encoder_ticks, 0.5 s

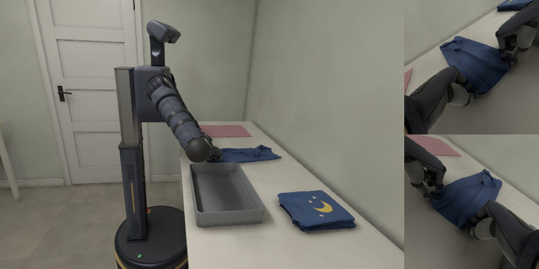R joints 41 51 -94 127 2 -51 82, 347 -70 16, -4 25 -97, 92 38 6, 0, tips 15 38 125, 17 51 126, 7 44 64, -10 41 57, -22 40 52. L joints 23 46 -80 131 -7 -66 84, 329 65 16, 1 -25 -97, -98 17 -6, 0, tips 15 -37 125, 17 -50 125, 6 -44 64, -10 -41 57, -21 -41 52. Torso joints 743. Base. Camera 135 -1159 592, 12 93 -35, 99 -12 4
2519,2628,981,3496,2074,1473,2982,0,15,38,125,17,51,126,7,44,64,-10,41,57,-22,40,52,2307,2573,1142,3535,1970,1301,3008,0,15,-37,125,17,-50,125,6,-44,64,-10,-41,57,-21,-41,52,743,0,0,2048

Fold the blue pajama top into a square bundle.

2532,2629,985,3507,2095,1460,2974,0,19,72,109,24,19,107,7,45,62,-10,43,56,-22,41,51,2319,2574,1149,3546,1991,1287,2999,0,19,-70,109,23,-20,109,6,-45,63,-10,-44,56,-22,-42,51,743,0,0,2048
